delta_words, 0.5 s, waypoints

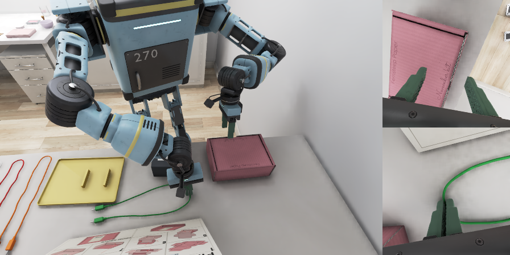R -2 669 300, 13 99 -12, -98 10 -18, 3. L 149 569 508, 5 96 -26, -15 27 95, 66. Base. Camera 693, 1 74 67, 100 -1 0

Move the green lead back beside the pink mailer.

R right 80 down 3 away 2 cw 1 tipright 5 close 3 L down 1 tipaway 0 B500500500
